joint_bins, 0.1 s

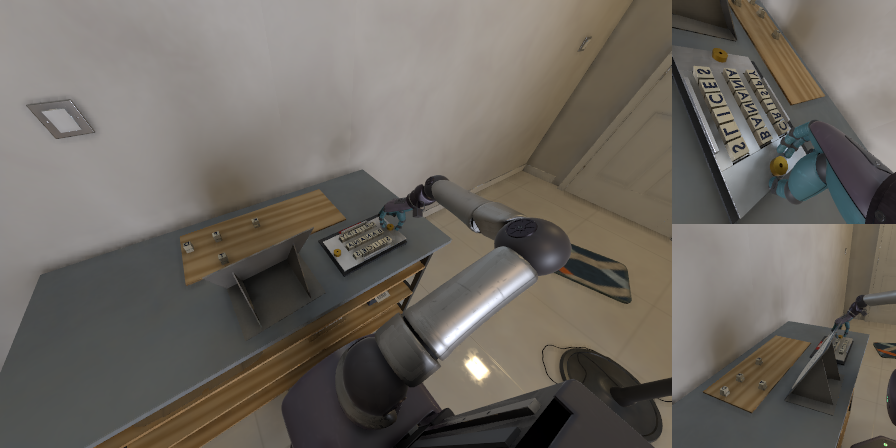R joints 91 60 60 78 -15 57 -77, 436 -390 793, 0 -2 -100, 85 52 -1, 36, tips 15 20 125, 24 71 125, 6 71 125, -9 40 65, -21 40 58. Torso joints 521. Base. Head -31 44. Camera 11 109 1410, 61 -36 -70, -51 -86 0

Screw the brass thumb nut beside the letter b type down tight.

115 136 129 107 120 160 99 105 128 130 128 128 129 128 128 128 128 128 128 128 128 128 129 128 128 128 128 128 128
